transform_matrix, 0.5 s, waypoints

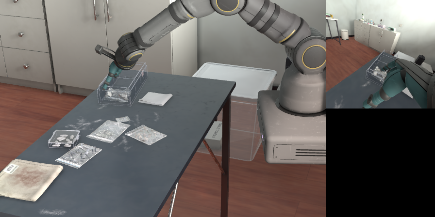R 628 -158 116, 51 -6 -86, -11 -99 0, 59, tips 13 -9 104, 13 88 104, 5 37 62. Base. Camera 312 1308 754, 9 -89 -45, -100 -9 -3
matrix: 0.852 -0.114 0.512 0.628 -0.098 -0.994 -0.058 -0.158 0.515 -0.001 -0.857 0.116; gripper: 0.059; thumb: 0.013 -0.009 0.104; index: 0.013 0.088 0.104; middle: 0.005 0.037 0.062
base: 0.000 0.000 0.000

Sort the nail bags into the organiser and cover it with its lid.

matrix: 0.646 -0.100 0.757 0.633 -0.066 -0.995 -0.075 0.050 0.761 -0.002 -0.649 0.113; gripper: 0.060; thumb: 0.013 -0.010 0.103; index: 0.013 0.089 0.104
